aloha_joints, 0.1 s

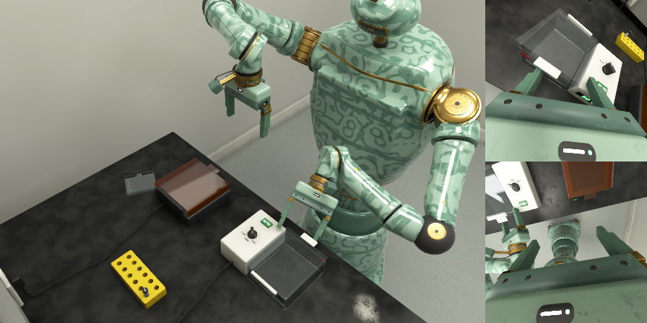R joints 133 30 -101 99 -98 113 -151, 458 -122 279, 0 0 -100, 0 -100 0, 110. L joints 65 27 -80 126 59 -139 156, 495 104 68, 78 15 -60, 33 -92 21, 84. Torso joints 279. Camera 1048 471 922, -51 -52 -68, -72 69 0
[1.134, 0.476, -1.393, 2.207, 1.032, -2.419, 2.730, 0.76, 2.326, 0.531, -1.755, 1.727, -1.710, 1.979, -2.632, 1.00, 0.279]

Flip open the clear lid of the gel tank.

[1.145, 0.427, -1.409, 2.160, 1.152, -2.569, 2.764, 0.75, 2.325, 0.529, -1.756, 1.721, -1.710, 1.979, -2.636, 1.00, 0.279]
